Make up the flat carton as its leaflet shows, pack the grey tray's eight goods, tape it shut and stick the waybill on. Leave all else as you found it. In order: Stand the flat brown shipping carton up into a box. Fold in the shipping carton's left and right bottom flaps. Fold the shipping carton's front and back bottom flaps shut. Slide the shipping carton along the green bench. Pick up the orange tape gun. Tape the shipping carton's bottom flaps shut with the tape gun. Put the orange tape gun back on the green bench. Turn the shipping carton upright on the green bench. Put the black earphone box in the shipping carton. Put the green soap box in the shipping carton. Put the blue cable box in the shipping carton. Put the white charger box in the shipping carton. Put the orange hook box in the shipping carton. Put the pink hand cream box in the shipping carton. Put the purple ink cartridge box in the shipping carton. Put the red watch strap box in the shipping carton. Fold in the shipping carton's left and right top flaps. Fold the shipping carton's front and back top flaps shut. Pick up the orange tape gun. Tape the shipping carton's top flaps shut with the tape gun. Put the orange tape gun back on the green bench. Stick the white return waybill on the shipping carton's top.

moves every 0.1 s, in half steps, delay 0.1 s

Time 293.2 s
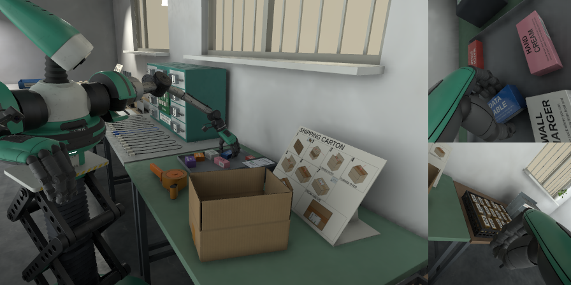C518 R434561366542591495590458489000t513543623i522550625m503550626r487551622l473553609e307533375 L520635619502595530421483559059t515491624i521417625m504415625r487415622l473413609e436541596

Li500499500
Lt500497500i500503500m500503500r500503500l500503500
Lt500491500i500509500m500508500r500508500l500509500
Lt500488500i500512500m500512500r500512500l500512500
Lt500498500i500501500m500501500r500506500l500505500
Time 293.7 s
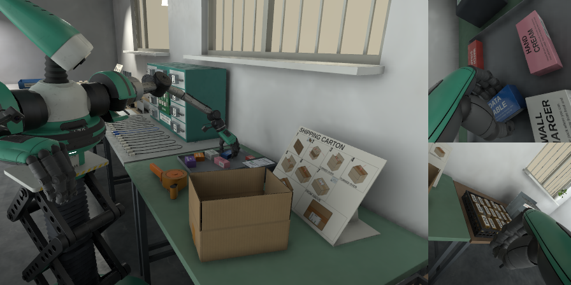C518 R434561366542591495590458489000t513543623i522550625m503550626r487551622l473553609e308533375 L520635619503595530421483559049t515485624i521422625m504421625r487421622l473420609e436541596

Lt501493499i500502500m500501500r500505500l500503500
Lt501487498i500505499m500501499r500502500
Lt501484497i500508499m500504499
Lr500503499
